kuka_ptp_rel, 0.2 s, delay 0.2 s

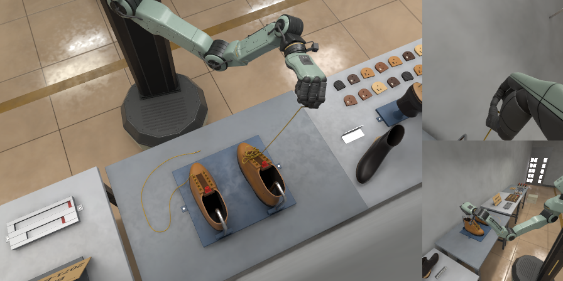R joints -52 63 80 -58 -77 16, 705 476 404, 71 -20 -67, 70 15 70, 0, tips 22 48 128, 25 64 130, 8 54 75, -14 51 68. Torso joints 460. Camera 1082 100 1236, -38 8 -92, 23 97 -2

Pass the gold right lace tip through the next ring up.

PTP_REL {A1 -0.50, A2 2.71, A3 -3.17, A4 -1.27, A5 -0.01, A6 1.05}
GRIP(0.3)
